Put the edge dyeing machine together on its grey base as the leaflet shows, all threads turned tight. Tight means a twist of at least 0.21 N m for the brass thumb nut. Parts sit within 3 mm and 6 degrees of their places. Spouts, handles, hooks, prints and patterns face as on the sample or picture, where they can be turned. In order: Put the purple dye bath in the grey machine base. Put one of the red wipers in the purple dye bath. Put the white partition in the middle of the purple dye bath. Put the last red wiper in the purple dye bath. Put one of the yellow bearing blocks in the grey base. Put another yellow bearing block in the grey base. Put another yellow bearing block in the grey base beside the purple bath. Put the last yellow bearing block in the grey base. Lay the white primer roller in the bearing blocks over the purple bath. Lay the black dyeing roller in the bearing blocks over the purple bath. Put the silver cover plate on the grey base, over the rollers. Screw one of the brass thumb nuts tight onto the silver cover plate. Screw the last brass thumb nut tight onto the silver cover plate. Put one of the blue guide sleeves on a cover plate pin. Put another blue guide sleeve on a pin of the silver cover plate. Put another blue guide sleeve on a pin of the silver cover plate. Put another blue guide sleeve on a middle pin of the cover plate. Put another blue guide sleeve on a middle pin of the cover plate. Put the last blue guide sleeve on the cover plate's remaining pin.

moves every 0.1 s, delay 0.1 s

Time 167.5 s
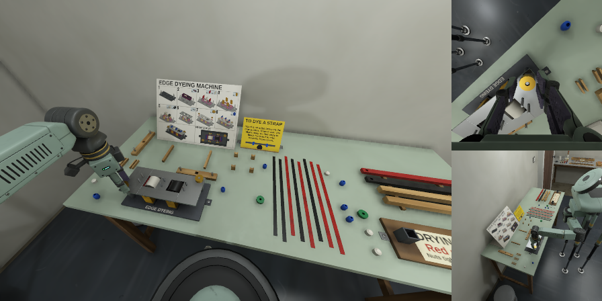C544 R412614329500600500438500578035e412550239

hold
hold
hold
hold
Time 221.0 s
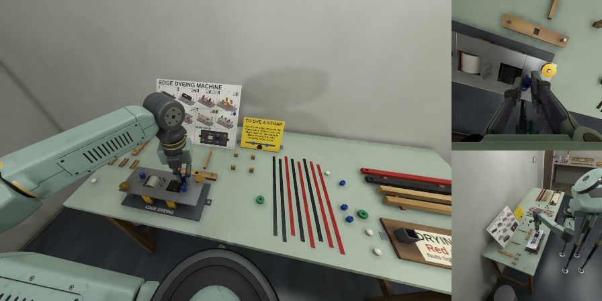C544 R465609331500600500600500509015e411554260

hold
R500505500
R500510500
R500512500
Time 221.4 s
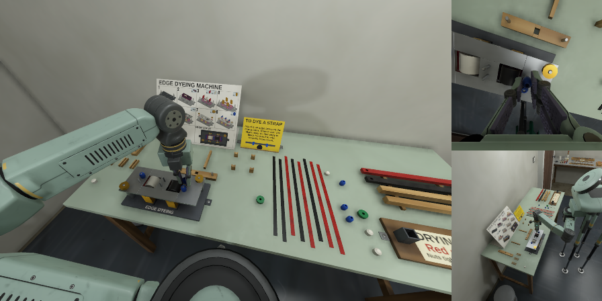C544 R465611331500600500600500509015e410555260

R500510500
R500506500
hold
hold
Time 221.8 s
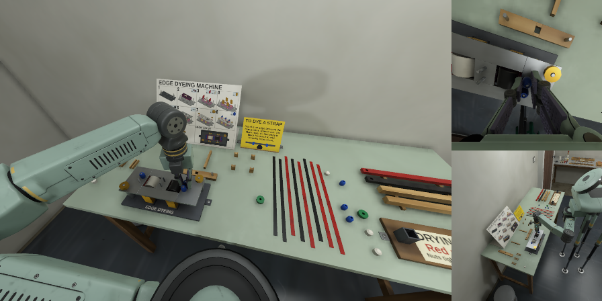C544 R465614331500600500600500509015e410556260

R500500500501500500510
R500500500501500500508
hold
hold
R500495500
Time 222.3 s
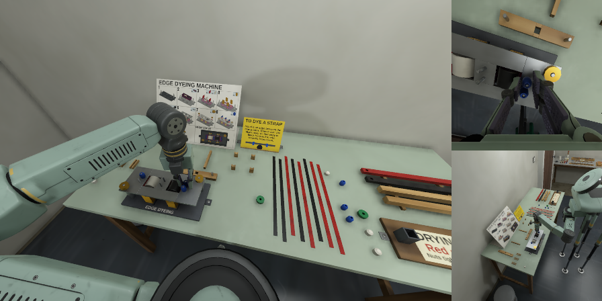C544 R465614331500600501600500509023e410556259

R500485500
R504478500500500500512
R511480499
R523486498499501500500
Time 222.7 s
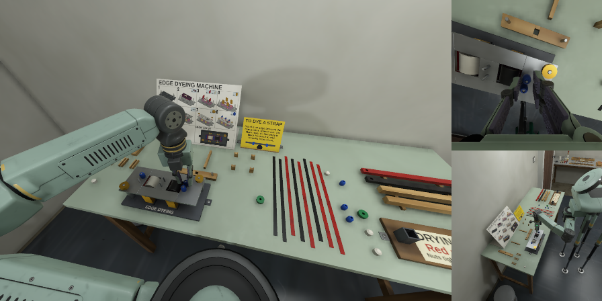C544 R466609331500600501600500509025e411554259

R538494497499503499500
R547500496500503500500
R552504495500503500500
R552505495500503500500e513501544
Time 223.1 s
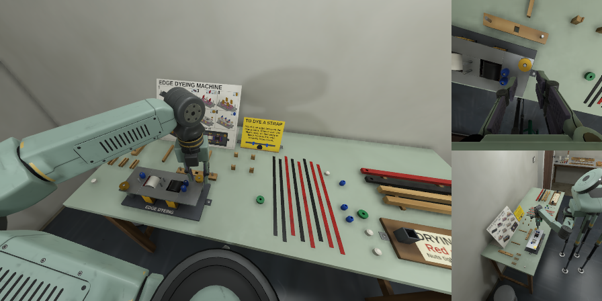C544 R480605330500600500600500506035e414548268

R553505495500503499500e514510550
R554506495500503499500e520503549
R554505495500503499500e526502550
R553505495500503499500e530507551
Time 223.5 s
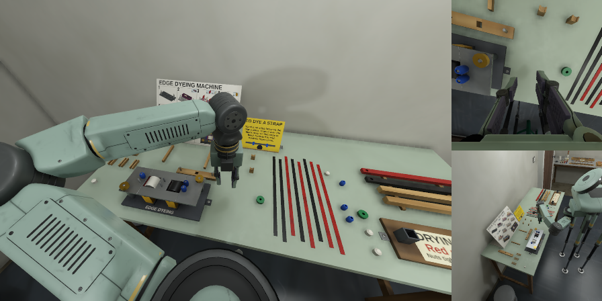C544 R503608328500600500600500501035e422548288

R551505496500503499500e534503547
R551506496500503500500
R553505495500504499500e543501542
R553505495500504499500e545512543
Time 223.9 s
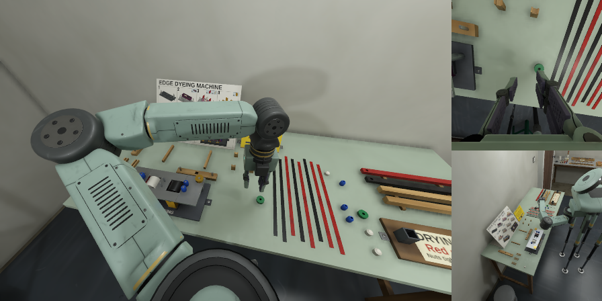C544 R525610326499600500600501497035e437548309

R552505496500503499500e548508537
R552505495500503500500e550499530
R553505495501503499500
R553505495501503499500
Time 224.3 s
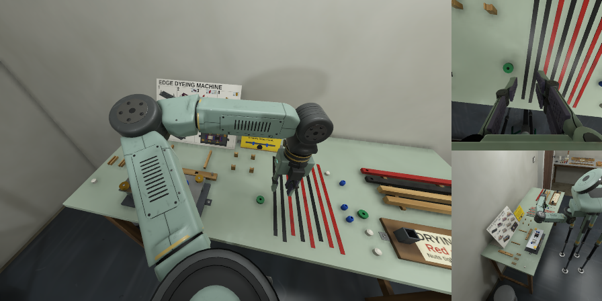C544 R548612323499600500600501492035e458550325

R551505495500503499500
R552505495500503499500
R553505496500503499500
R552505496500503499500
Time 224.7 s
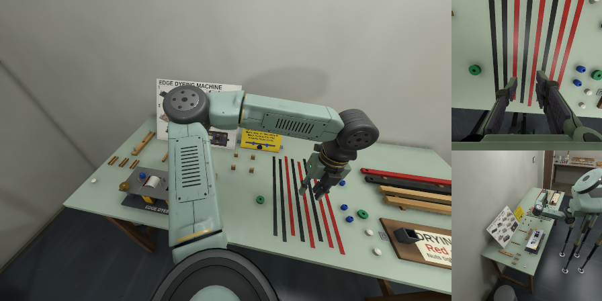C544 R571614321500600500599500487035e482549333

R553505496500503499500
R550507496501503499500e551508501
R547510496501503499500e546511499
R537513497500503499500
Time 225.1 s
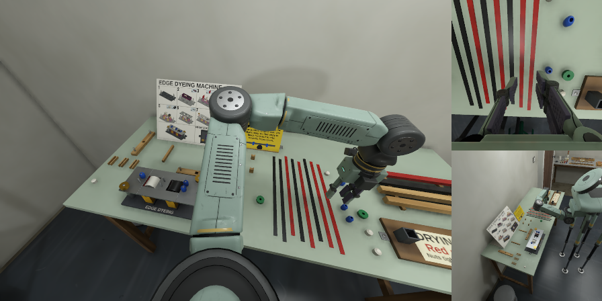C544 R593617319500600500599500483035e505551334

R522515499
R509513500
hold
hold
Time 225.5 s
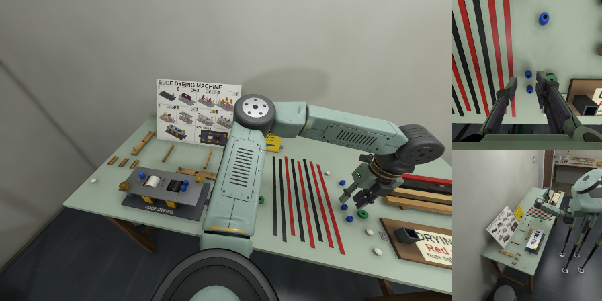C544 R605622318500600500598500480035e516555334

hold
hold
R501507500
R503514500
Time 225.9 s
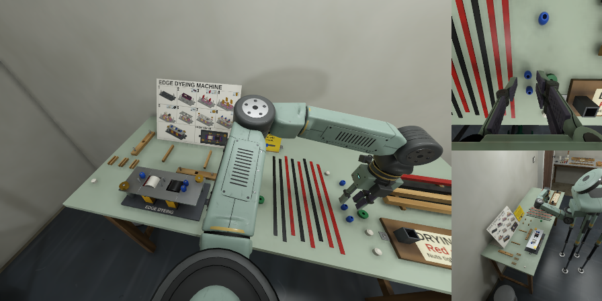C544 R605623318500600500598500480035e516555334

R502517500
R501516500501501500500
R500515500
R500512500500500500500
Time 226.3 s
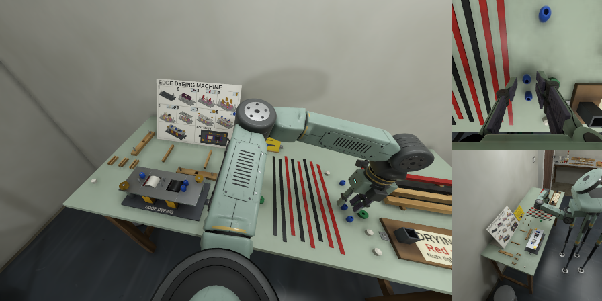C544 R605629318500600500598500480035e517558334

R500507500
R500503500
hold
R500500500500500500464
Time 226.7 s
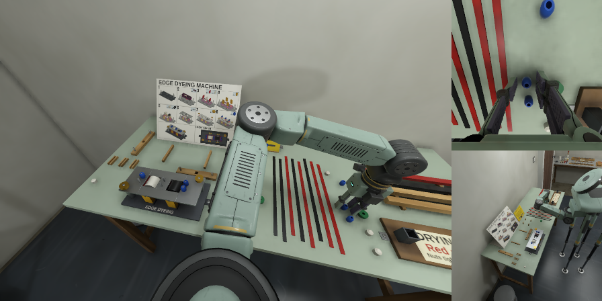C544 R605633318500600500598500480035e517560335

hold
hold
hold
hold
